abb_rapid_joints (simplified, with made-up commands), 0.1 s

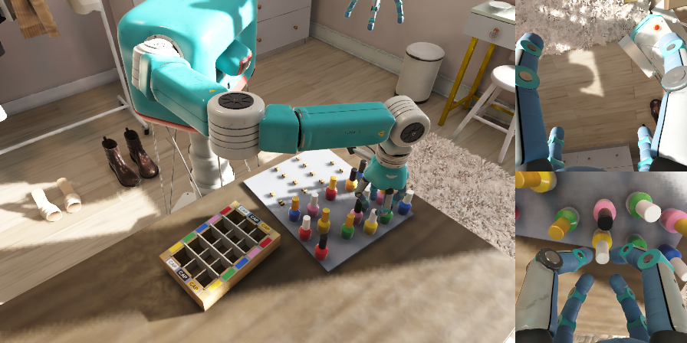R joints 85 56 -77 68 96 -87 10, 579 -332 104, 0 0 -100, 94 33 0, 28, tips 0 -20 123, 21 0 123, 0 21 123, -21 0 124. L joints 115 57 -82 87 -63 98 -35, 477 194 301, 0 0 -100, 0 -100 0, 126, tips 0 73 123, 73 0 123, 0 -73 123, -73 0 123. Torso joints 373. Base. Camera 518 -907 692, -25 69 -68, 94 33 -1
T_ROB_R: MoveAbsJ [85.2,56.2,-76.8,68.4,96.2,-87.2,10.2], v10, fine, tool0;
T_ROB_R: g_MoveTo 28.4;
T_ROB_R: Set_thumb [0.0,-20.4,123.4];
T_ROB_R: Set_index [20.7,0.0,123.5];
T_ROB_R: Set_middle [0.0,21.3,123.4];
T_ROB_R: Set_ring [-20.5,0.0,123.5];
T_ROB_L: MoveAbsJ [114.6,57.0,-82.4,87.0,-62.9,98.0,-34.9], v10, fine, tool0;
T_ROB_L: g_MoveTo 126.1;
T_ROB_L: Set_thumb [0.0,72.7,123.1];
T_ROB_L: Set_index [72.8,0.0,123.1];
T_ROB_L: Set_middle [0.0,-72.8,123.1];
T_ROB_L: Set_ring [-72.8,0.0,123.1];
Set_torso [373.3];
Set_base [0.0,0.0,0.0];

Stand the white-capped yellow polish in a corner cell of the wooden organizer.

T_ROB_R: MoveAbsJ [84.9,55.7,-76.9,67.9,95.8,-86.6,10.1], v50, fine, tool0;
T_ROB_R: g_MoveTo 28.2;
T_ROB_R: Set_thumb [0.0,-21.2,123.5];
T_ROB_R: Set_index [20.9,0.0,123.0];
T_ROB_R: Set_middle [0.0,21.8,123.6];
T_ROB_R: Set_ring [-21.1,0.0,123.5];
T_ROB_L: MoveAbsJ [114.6,57.0,-82.4,86.9,-62.9,98.1,-34.9], v20, fine, tool0;
